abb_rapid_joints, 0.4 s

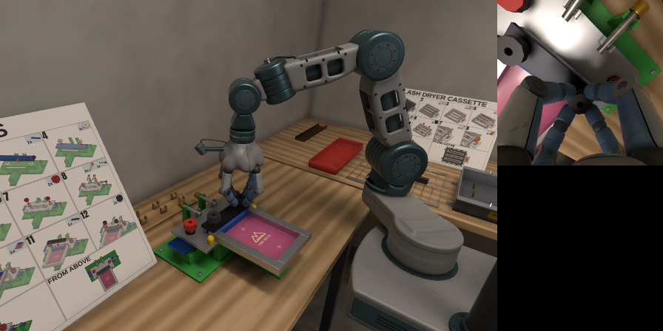R joints 45 -85 17 100 0 63 133, 473 125 122, 0 0 -100, -7 -100 0, 23, tips 0 -21 157, 21 0 157, 0 21 157, -21 0 157. Torso joints 579. Base. Camera 78 683 551, 50 -75 -44, -82 -57 5
MoveAbsJ [45.5,-84.9,17.3,99.6,0.0,63.1,133.4], vmax, fine, tool0;
g_MoveTo 23.0;
Set_thumb [0.0,-20.7,156.7];
Set_index [20.7,0.0,156.6];
Set_middle [0.0,21.3,157.2];
Set_ring [-21.3,0.0,157.4];
Set_torso [579.4];
Set_base [0.0,0.0,0.0];

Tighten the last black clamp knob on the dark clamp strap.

MoveAbsJ [45.0,-84.4,16.9,99.9,0.0,63.2,143.3], vmax, fine, tool0;
g_MoveTo 8.2;
Set_thumb [0.0,0.1,145.0];
Set_index [-9.2,0.0,137.7];
Set_middle [-1.0,-10.8,137.2];
Set_ring [11.3,0.0,137.5];
